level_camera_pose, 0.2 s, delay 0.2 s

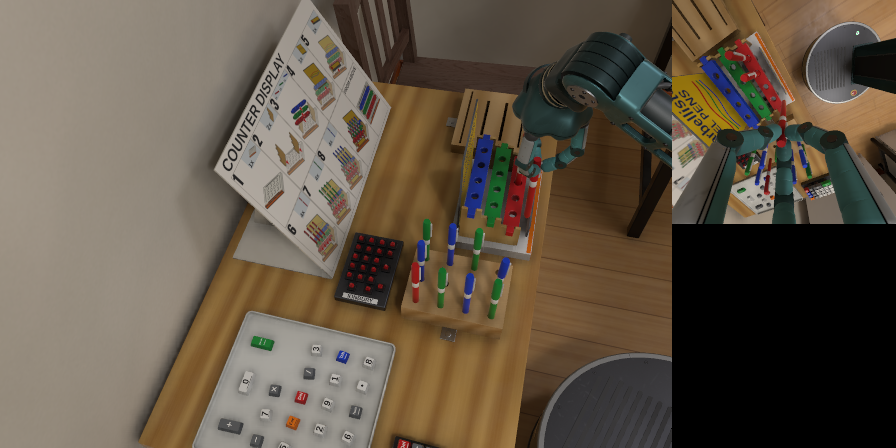R 219 716 583, 0 100 -1, 24 -1 -97, 6, tips 0 -12 151, 9 5 151, -11 6 152. Base. Camera 936, -9 82 57, 99 11 0
R555679396500600499524499403006t500500500i500500500m500500500 B500500500

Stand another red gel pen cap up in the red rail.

R554680408500600500524500403027t500526483i471483475m532480471
